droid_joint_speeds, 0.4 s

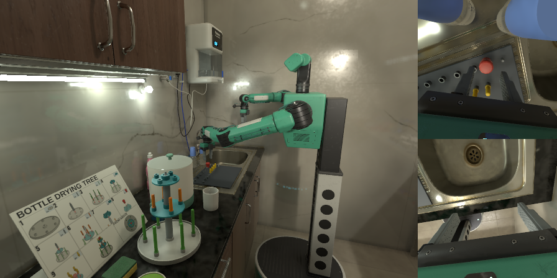R joints 125 79 -122 115 -83 89 -145, 477 -451 288, 0 1 -100, -1 -100 -1, 110. L joints 69 -2 -80 54 66 -86 25, 674 -81 77, 0 0 -100, -50 -87 0, 48. Torso joints 756. Base. Camera 120 1424 609, 33 -91 -23, -94 -34 -2

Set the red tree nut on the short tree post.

[0.00, 0.00, 0.00, 0.00, 0.00, 0.00, 0.00, 0.00, -0.09, -0.04, -0.05, -0.13, -0.04, 0.13, -0.06, 0.57, 0.001, 0.000, 0.000, 0.000]
